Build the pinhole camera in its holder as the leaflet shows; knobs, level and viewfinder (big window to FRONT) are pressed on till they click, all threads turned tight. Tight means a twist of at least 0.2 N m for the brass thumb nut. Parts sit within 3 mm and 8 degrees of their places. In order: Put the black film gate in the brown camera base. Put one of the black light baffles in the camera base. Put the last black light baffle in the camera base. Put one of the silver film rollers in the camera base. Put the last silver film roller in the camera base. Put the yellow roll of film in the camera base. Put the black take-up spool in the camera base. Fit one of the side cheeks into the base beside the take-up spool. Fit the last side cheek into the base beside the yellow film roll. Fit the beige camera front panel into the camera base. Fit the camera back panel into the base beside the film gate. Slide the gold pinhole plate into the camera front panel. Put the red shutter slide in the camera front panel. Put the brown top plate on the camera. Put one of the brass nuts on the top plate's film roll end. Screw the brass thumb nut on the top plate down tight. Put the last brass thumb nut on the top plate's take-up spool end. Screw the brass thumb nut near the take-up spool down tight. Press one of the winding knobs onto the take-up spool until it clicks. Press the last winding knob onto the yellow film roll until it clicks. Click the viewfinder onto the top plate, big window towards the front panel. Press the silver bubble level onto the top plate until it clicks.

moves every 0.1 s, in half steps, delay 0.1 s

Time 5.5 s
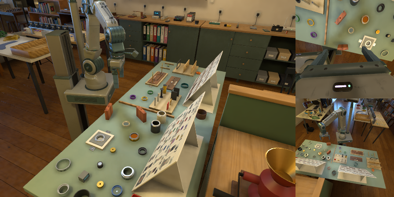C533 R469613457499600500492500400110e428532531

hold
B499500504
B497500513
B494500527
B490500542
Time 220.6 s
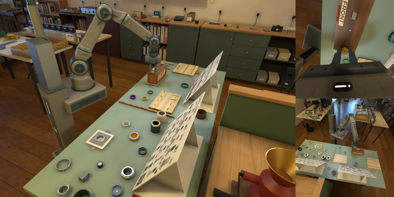C533 R515647562500600500598500480023e438546557

R499502496498622501500
R499502496498622501500
R499502496500622500500
R499502496500622500500
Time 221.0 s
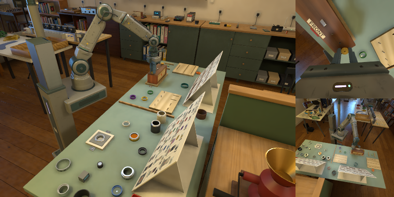C533 R515647562500600499548500412023e438547564

R497502497500622500500
R497502499500622500500e498514543
R497502499500622500500
R499502498500622500500
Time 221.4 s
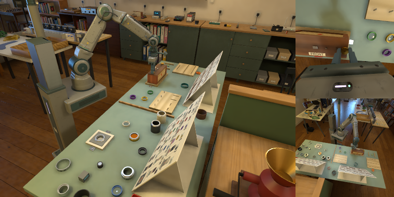C533 R515648562500600500465500406023e437549571

R499502498500622500500
R499502498500622500500
R499502498500622500500
R499502498500622500500
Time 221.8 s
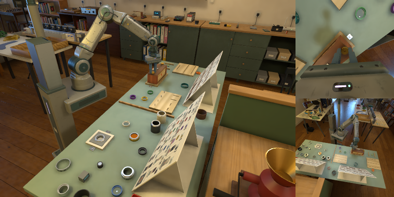C533 R515648562500600500406500466023e437552579

R499502498500620500500e500532549
R499502498500620500500
R499502498498614501500
R499502498498574501500
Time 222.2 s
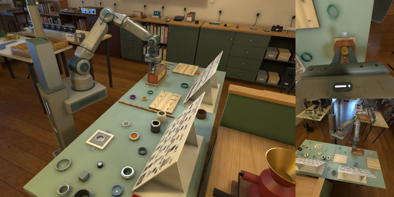C533 R515648562500600500413500549023e437558588

R499502498498530501500
hold
hold
R499502498500500500510
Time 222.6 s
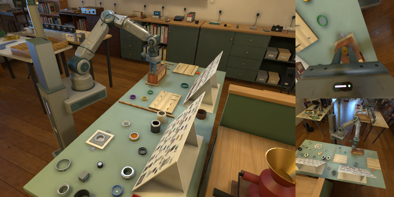C533 R515648562499600500434500575023e437561591

R499502498500500500508
hold
hold
R500500500500490500500
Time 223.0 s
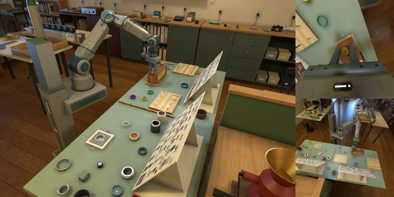C533 R515648561499600500434500576031e437561591

R500498500500452500500
R500498500500410500500
R500496500500388500500
R500498500500382500500
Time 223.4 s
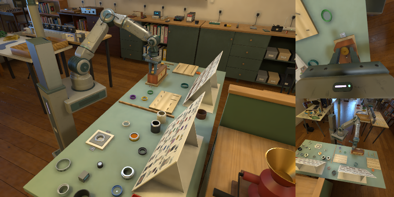C533 R515648562499600499414500551031e437558588

R500498500500382500500e500478464
R500500500500382500500
R500500500500382500500
R499500498500382500500
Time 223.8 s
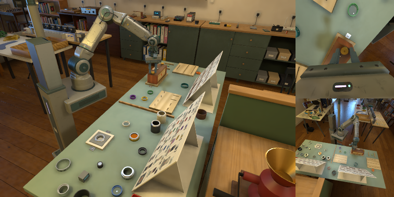C533 R515647562500600499405499469031e436553580

R500500500500382500500
R500500500498382501500
R500500500498382501500
R500498500501382502500
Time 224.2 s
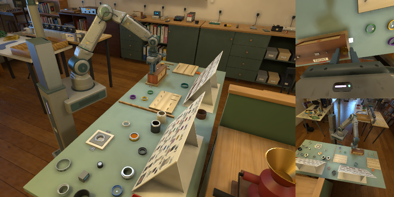C533 R515648561500600499460499408031e437549571

R500500500501382502500
R500500500500382500500
R498500501500382500500
R498498501500382500500e502494476
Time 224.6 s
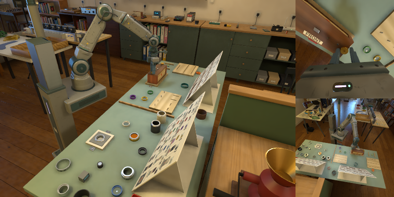C533 R515648561499600499542499409031e438547564

R500500500500382500500
R500500500500382500500
R500500500500382500500
R500500500500382500500
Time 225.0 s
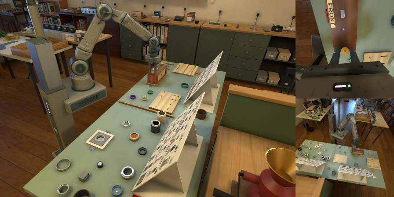C533 R514648562500600499596500471031e438546558

R500500500500382500500
R500500500500382500500
R500498500500382500500
R500500500500382500500
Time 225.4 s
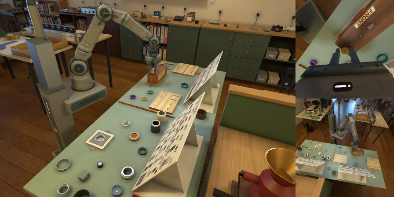C533 R515648561500600499585501553031e439545552

R500500500500382500500
R500502500500390500500
R500500500500428500500e503500490
R500500500500472500469
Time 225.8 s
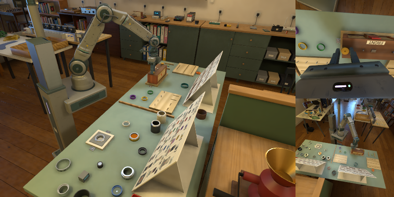C533 R515648562500600499519501598031e440545547

hold
R500500500500500500500
R499500498
R499500498500508500500
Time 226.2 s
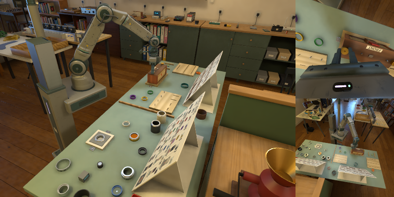C533 R515648562500600499506501600023e440545547

R499500498500548500500
R499502498500592500500
R499502498500618500500
R499502498500622500500
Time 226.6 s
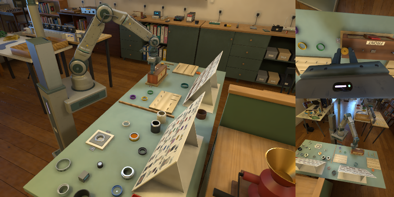C533 R515648562500600499537501593023e440545549

R499502498500622500500
R499502498500622500500
R499502496500622500500
R499502496500622500500
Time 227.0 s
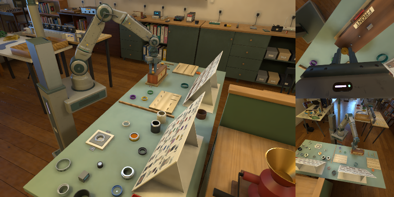C533 R515648562500600499595500532023e439545554

R499502496500622500500
R499502496500622500500e496508537
R499502496500622500500
R497502497498622501500
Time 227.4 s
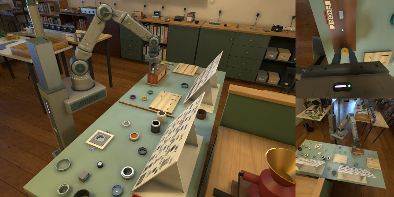C533 R515648562500600500586500449023e438546560

R497502497499622503500
R497502497501622502500
R497502497500622500500
R497502497500622500500
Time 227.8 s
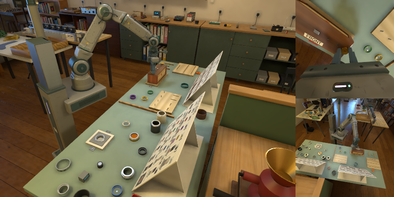C533 R515648562500600500517500401023e437548567

R497502497500622500500
R497502499500622500500
R497502499500624500500e499520547
R499502498500622500500
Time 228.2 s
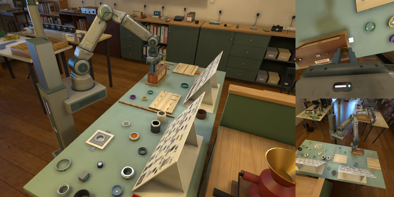C533 R515648562500600499436500423023e437550573

R499502498500622500500
R499502498500622500500
R499502498500622500500
R499502498500614500500
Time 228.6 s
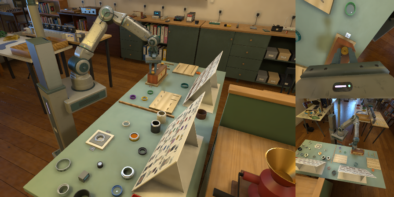C533 R515648562500600500400500499023e437554582

R499502498498574501500
R499502498498530501500e500514519
hold
hold
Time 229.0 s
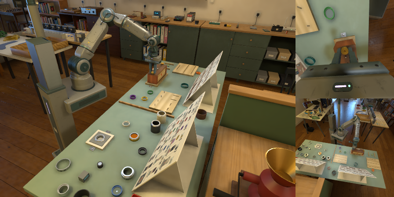C533 R515648562499600499414500551023e437558588

R499502498500500500510
R499502498500500500508
hold
hold
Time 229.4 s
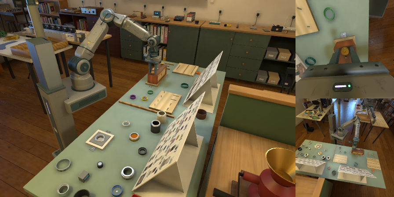C533 R514648561499600500414500551031e437558588

R501500502500492500500
R500498500500452500500
R500496500500408500500
R499496498500386500500
